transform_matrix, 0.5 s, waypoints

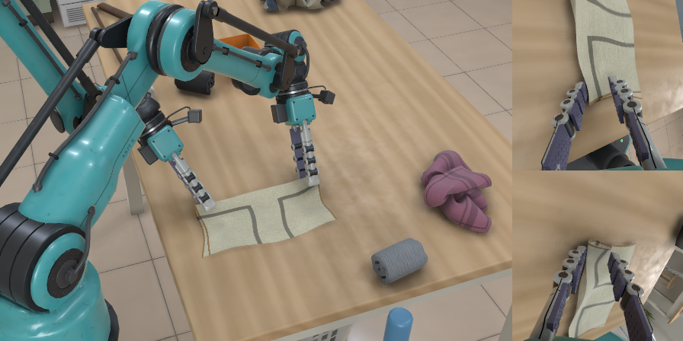R 622 -321 34, -37 -37 -85, -59 -61 53, 34. L 466 -166 37, -5 -62 -79, -59 -61 52, 34. Camera -363 -686 937, 68 33 -65, 43 -90 -1
right matrix: 0.719 -0.588 -0.370 0.622 -0.695 -0.615 -0.374 -0.321 -0.007 0.526 -0.851 0.034; gripper: 0.034
left matrix: 0.804 -0.592 -0.054 0.466 -0.494 -0.614 -0.616 -0.166 0.332 0.522 -0.786 0.037; gripper: 0.034

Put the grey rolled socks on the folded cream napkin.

right matrix: 0.719 -0.629 -0.296 0.640 -0.695 -0.651 -0.305 -0.301 -0.002 0.425 -0.905 0.074
left matrix: 0.778 -0.628 0.005 0.485 -0.523 -0.653 -0.547 -0.147 0.347 0.423 -0.837 0.077
